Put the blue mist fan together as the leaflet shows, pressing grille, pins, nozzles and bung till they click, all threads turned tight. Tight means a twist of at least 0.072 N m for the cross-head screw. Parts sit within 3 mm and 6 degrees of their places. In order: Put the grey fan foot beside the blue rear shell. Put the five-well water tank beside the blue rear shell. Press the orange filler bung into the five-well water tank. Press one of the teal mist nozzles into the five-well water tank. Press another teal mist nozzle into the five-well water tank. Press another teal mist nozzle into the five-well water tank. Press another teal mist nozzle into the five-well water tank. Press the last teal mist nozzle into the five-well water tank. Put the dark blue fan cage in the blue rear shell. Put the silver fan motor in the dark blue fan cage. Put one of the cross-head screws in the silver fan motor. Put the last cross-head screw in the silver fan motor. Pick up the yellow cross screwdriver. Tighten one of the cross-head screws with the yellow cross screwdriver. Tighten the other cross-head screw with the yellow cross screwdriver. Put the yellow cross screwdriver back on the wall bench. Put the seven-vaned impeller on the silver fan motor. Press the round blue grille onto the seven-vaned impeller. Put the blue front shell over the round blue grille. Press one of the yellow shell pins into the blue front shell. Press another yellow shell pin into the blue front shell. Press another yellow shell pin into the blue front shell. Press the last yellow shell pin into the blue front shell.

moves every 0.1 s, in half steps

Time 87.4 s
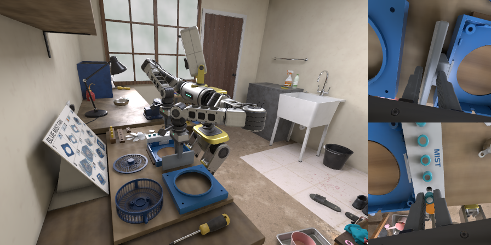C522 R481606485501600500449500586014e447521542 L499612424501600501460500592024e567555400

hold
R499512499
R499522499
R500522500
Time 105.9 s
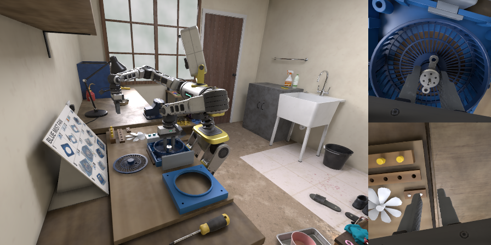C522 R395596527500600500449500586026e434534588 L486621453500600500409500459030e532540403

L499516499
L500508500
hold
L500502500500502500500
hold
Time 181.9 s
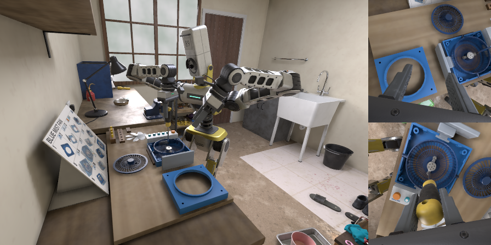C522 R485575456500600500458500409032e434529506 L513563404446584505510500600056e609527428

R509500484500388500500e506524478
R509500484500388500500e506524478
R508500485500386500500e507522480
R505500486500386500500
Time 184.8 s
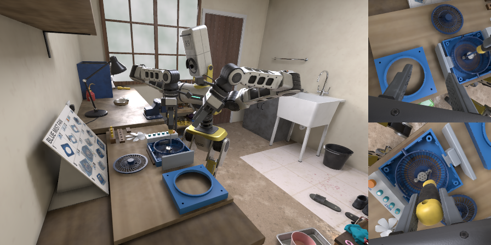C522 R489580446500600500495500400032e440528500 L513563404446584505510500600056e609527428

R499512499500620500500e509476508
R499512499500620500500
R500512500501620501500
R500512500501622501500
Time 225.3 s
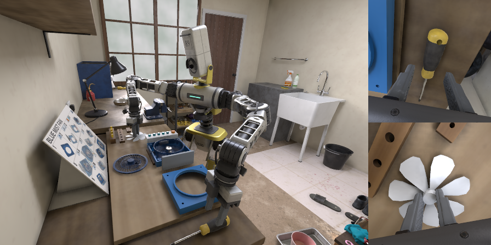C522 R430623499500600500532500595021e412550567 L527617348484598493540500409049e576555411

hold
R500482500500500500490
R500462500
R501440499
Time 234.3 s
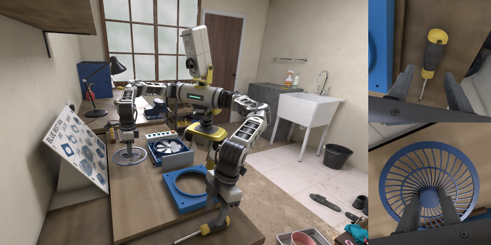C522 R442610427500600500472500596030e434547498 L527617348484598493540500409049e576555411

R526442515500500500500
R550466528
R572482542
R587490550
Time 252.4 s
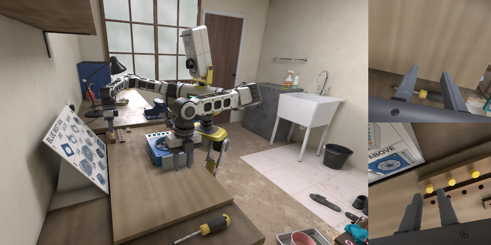C522 R401607480500600500472500596025e411546551 L503596378500600500591500541037e565537416

R500512500
R500524500
R500528500
R500528500
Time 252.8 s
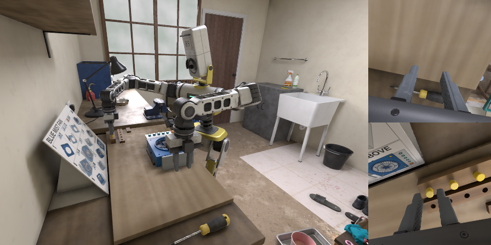C522 R401612480500600500472500596025e411548551 L503596378500600500591501541037e565537416

R500524500
R500520500
R500512500
hold
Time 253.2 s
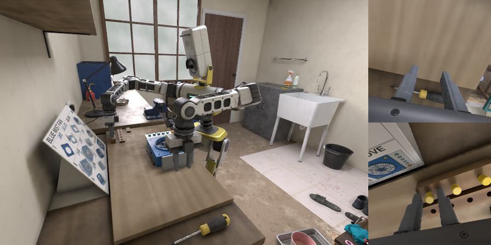C522 R401616480500600500472500596025e411549550 L503596378500600500591501541037e565537416

hold
R500500500500500500475
hold
hold
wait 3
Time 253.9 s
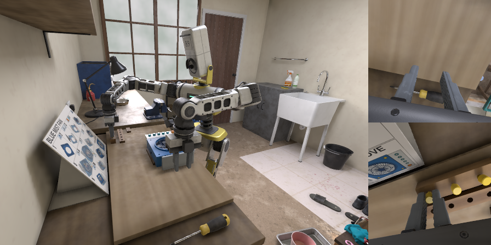C522 R401616480500600500472500596011e411549550 L503596378500600500591501541037e565537416

R500480500
R500458500e503480503
R503434500e504474504 L500500500
R508420497e506472500
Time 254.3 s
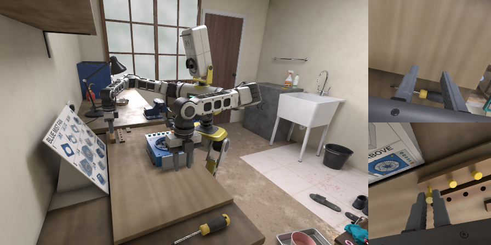C522 R401607480500600500472500596011e411546551 L503596378500600500591501541037e565536416

R521426492e507472495
R539444486
R565468478
R587484471
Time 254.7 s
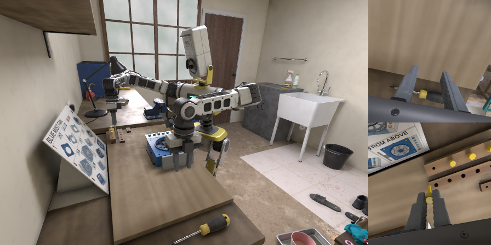C522 R410595477500600500472500596011e413541549 L503596378500600500591500541037e565537416

R600494466
R604496464
R604498464e514476448
R603498465e518474444
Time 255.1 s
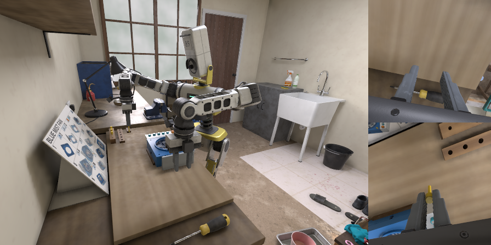C522 R432594469499600500472499596011e415536539 L503596378500600500591500541037e565537416

R603498465e522476439
R604498464
R604498464
R604498464
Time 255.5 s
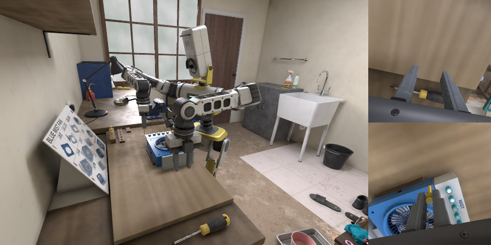C522 R452593463499600500472499596011e421532525 L503596378500600500591500541037e565537416

R604498464
R601498464
R601496464
R604496464
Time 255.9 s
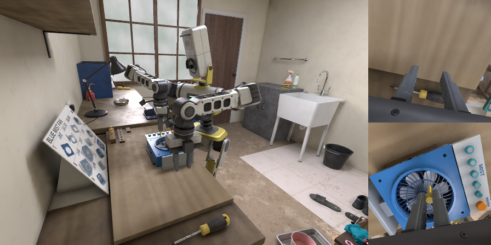C522 R477593454500600501472499596011e431529509 L503596378500600500591500541037e565537416

R604498464
R603498465
R600498466
R594498466
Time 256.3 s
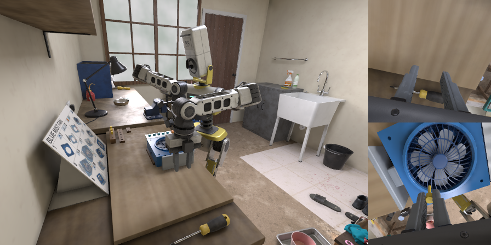C522 R500592447500600501472499596011e447528495 L503596378500600500591500541037e565537416

R574504474
R549510484
R524522491
R508530497
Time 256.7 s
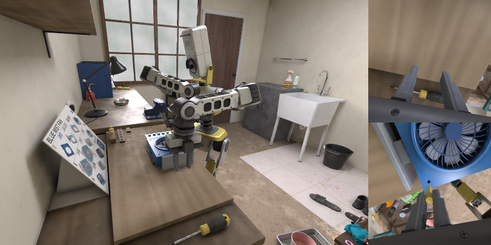C522 R512595443500600500472500596011e457529489 L503596378500600500591501541037e565537416

R501522499
hold
hold
hold
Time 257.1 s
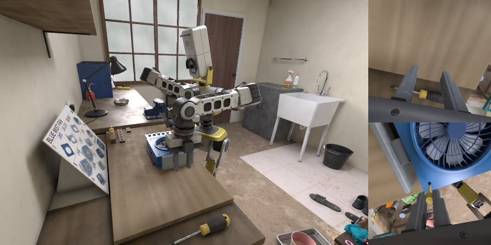C522 R512597443500600500472500596011e457530488 L503596378500600500591501541037e565537416

R499510501
R500520500
R500522500
R500518500
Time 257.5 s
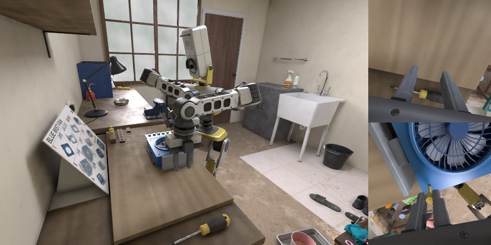C522 R512601443500600500472500596011e457532487 L503596378500600500591501541037e565537416

R500516500
R500514500
hold
R500502500
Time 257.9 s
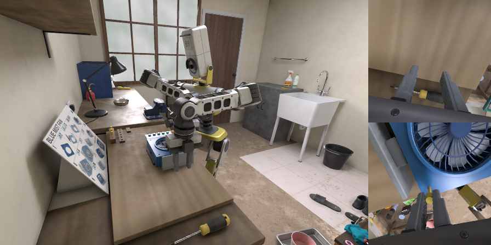C522 R512603443500600500472500596011e457533487 L503596378500600500591501541037e565537416

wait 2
R500510500
R500522500
R500524500
R500522500e505502497
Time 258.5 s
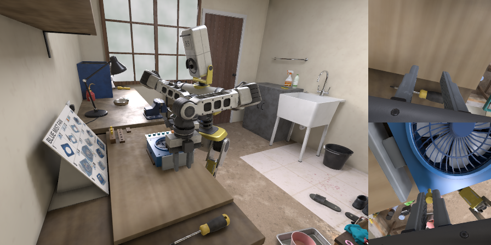C522 R512606443500600500472500596011e457534486 L503596378500600500591501541037e565537416

R500524500e505502497
R500524500e504508496
R500530500e502512494
R500532500e501516493
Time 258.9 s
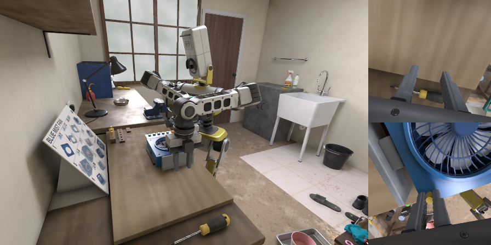C522 R512610443500600500472500596011e458535486 L503596378500600500591501541037e565537416

R500530500
R500528500
R500520500
R500516500
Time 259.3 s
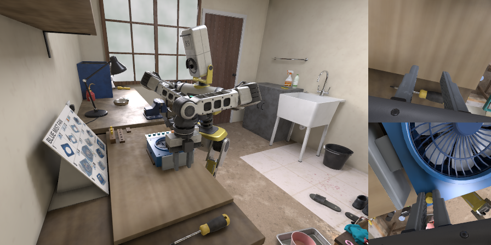C522 R512611443500600500472500596011e458536485 L503596378500600500591501541037e565537416

R500508500
R500500500
hold
R500498500
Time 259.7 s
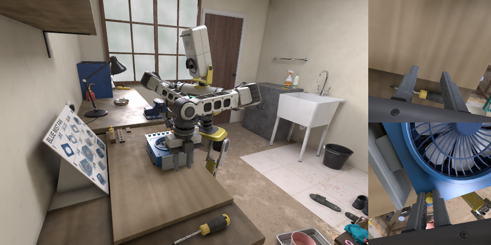C522 R512611443500600500472500596011e458536485 L503596378500600500591500541037e565537416

hold
hold
R500498500500500500514
hold
hold
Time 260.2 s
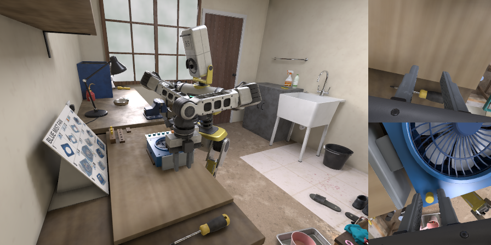C522 R512611443500600500472500596025e458535486 L503596378500600500591501541037e565537416

hold
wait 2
R500484500
R499464501
R492452503
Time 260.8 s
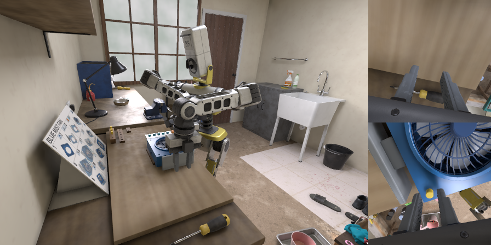C522 R512606443500600500472500596025e457534486 L503596378500600500591501541037e565537416

R482454508
R459470517
R432488528
R412498537
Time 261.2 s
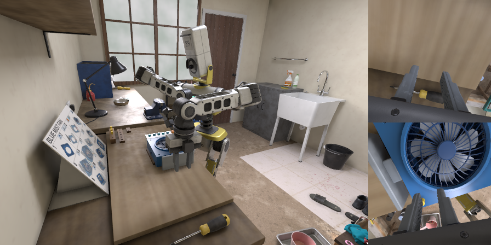C522 R501600447500600500472500596025e450530492 L503596378500600500591501541037e565537416

R403502540
R402504541
R402506541501500501500
R402506541
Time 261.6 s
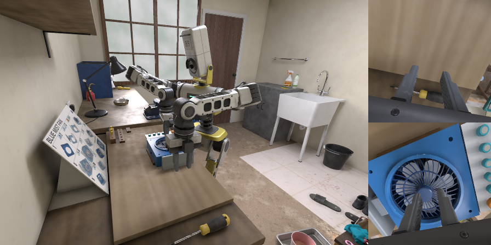C522 R479601456500600500472500596025e433530506 L503596378499600500591501541037e565537416

R401504543
R401504543
R400504540
R400504540
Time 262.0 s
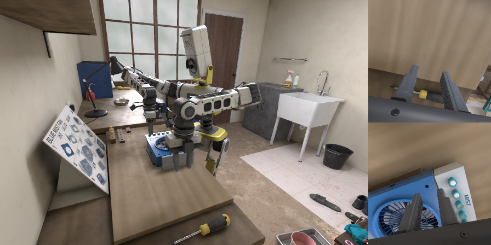C522 R457602465500600500472500596025e421533523 L503596378499600500591501541037e565537416

R400504540
R402504541e474514578
R402504541
R402504541
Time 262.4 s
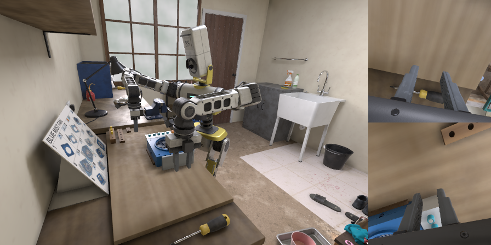C522 R436603474500600500472500596025e414537540 L503596378499600500591501541037e565536416

R399504542
R399504542
R402504541
R402504541
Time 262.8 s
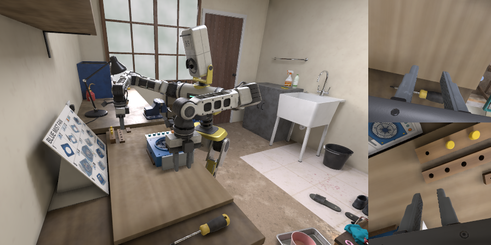C522 R414604483500600500472500596025e412542553 L503596378499600500591501541037e565537416

R405504538e501510538
R420504533
R438504525
R464512514
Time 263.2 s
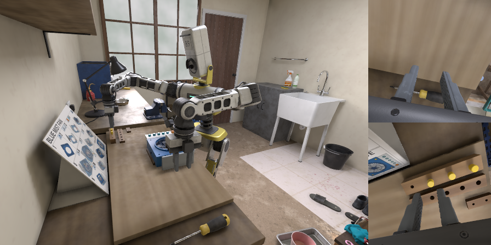C522 R398605489500600500472500596025e412545560 L503596378500600500591501541037e565537416

R485520505
R497514500
hold
hold
hold
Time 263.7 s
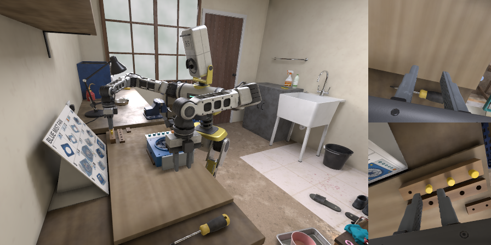C522 R397607490500600500472500596025e412546560 L503596378500600500591501541037e565537416

R500512500
R500524500
R500530500
R501528499
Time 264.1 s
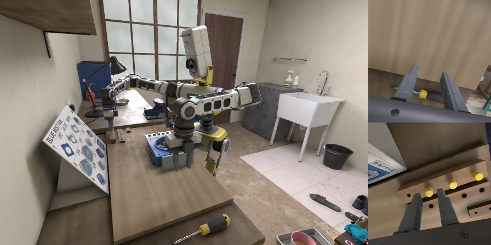C522 R397611490500600500472500596025e412547560 L503596378500600500591501541037e565537416

R500524500
R500520500
R500512500
hold
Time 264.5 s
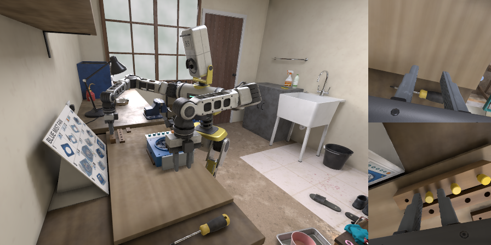C522 R397616490500600500472500596025e411548559 L503596378500600500591501541037e565537416

hold
R500500500499500499475
hold
R500500500500500500500
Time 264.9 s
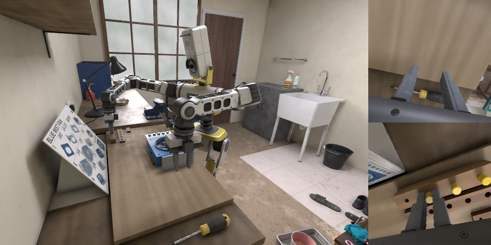C522 R397616490500600500472500596011e411549559 L503596378500600500591501541037e565537416

hold
hold
hold
R500480500
R500456500
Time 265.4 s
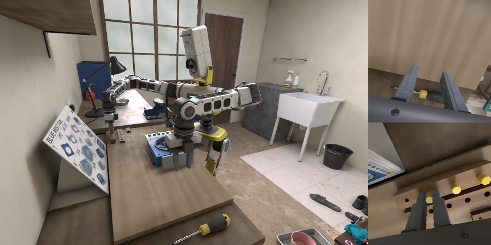C522 R397615490500600500472500596011e411548559 L503596378500600500591501541037e565537416

R503432500
R510418498e506472502
R527426497500498500500e507468504
R549448496500496500500e506476500
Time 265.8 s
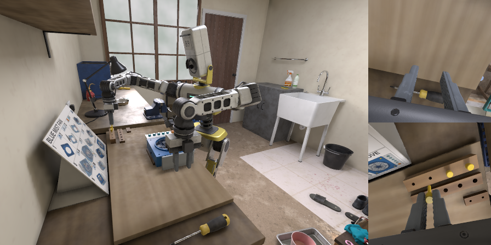C522 R400599489500600499471501596011e413543561 L503596378500600500591501541037e565537416

R576472493501494499500
R598488488500492500500
R611496486500492500500
R613498488501492499500
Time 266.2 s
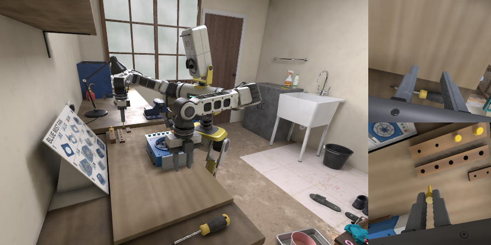C522 R420595487499600500467500594011e413540559 L503596378500600500591500541037e565537416

R611498486501492499500
R614498486499490499500e507472456
R614498486499490499500e510468450
R614498486501492499500e512468438
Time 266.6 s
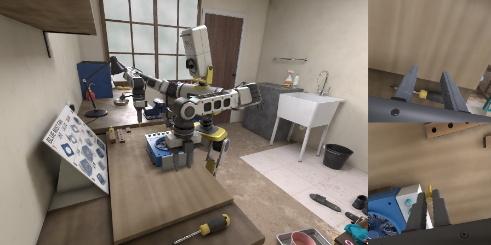C522 R444594484499600500460500592011e414534550 L503596378500600500591501541037e565537416

R614498486501492499500e518466428
R612498485499492499500e527464425
R611498486499492499500e533464420
R613498488500492497500e542468414
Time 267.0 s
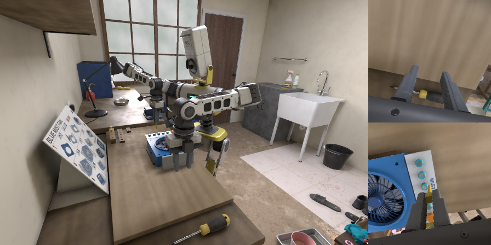C522 R469594482499600500455500589011e420526533 L503596378500600500591500541037e565537416

R614498486500490497500e551468412
R608498486500490500500
R589500488500494500500
R566504492500496497500
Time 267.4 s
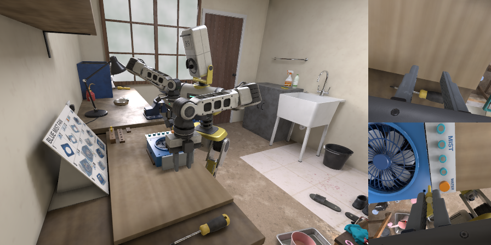C522 R491594480498600500449499586011e432520516 L503596378500600500591501541037e565537416

R537516495
R514526496
R503520497
hold
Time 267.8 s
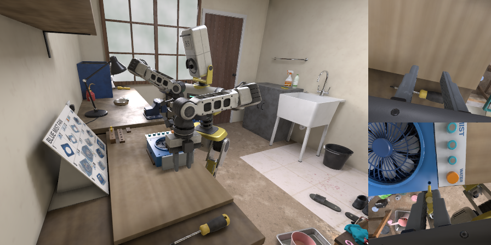C522 R496597479500600500448500586011e435521511 L503596378500600500591500541037e565537416

hold
hold
R500510500
R500520500499500501500
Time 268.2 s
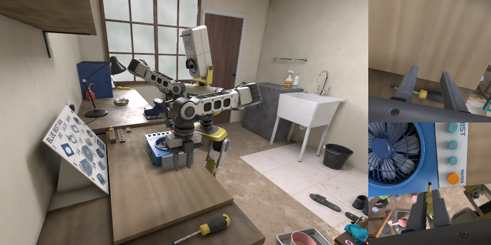C522 R496599479500600500448500586011e435521510 L503596378500600500591501541037e565537416

R499522501
R499518501
R500514500
R501512499
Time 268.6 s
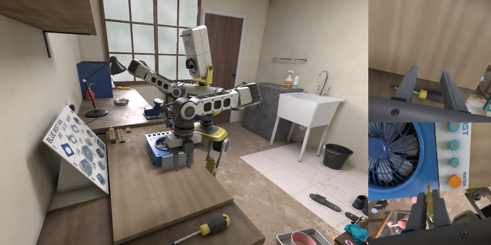C522 R496603479499600500448500586011e436522509 L503596378500600500591501541037e565537416

R500508500
hold
hold
hold
R500510500
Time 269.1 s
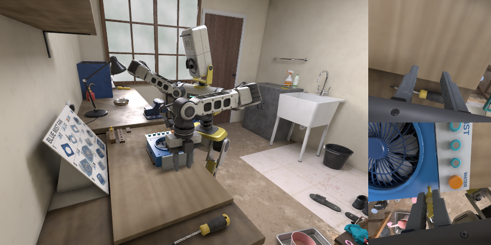C522 R496603479499600500448500586011e436523508 L503596378500600500591501541037e565537416

R500522500
R500524500
R500522500
R500524500
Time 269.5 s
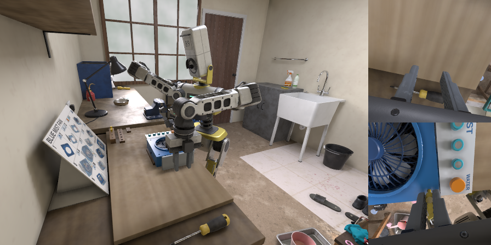C522 R496607479499600500449500586011e436525507 L503596378500600500591501541037e565537416

R500524500
R500530500
R500534500
R500532500
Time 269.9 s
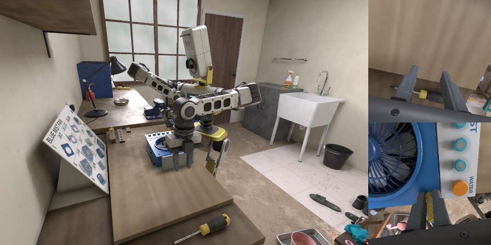C522 R496611479499600499449500586011e436526505 L503596378500600500591501541037e565537416

R500528500
R500520500
R500516500
R500508500
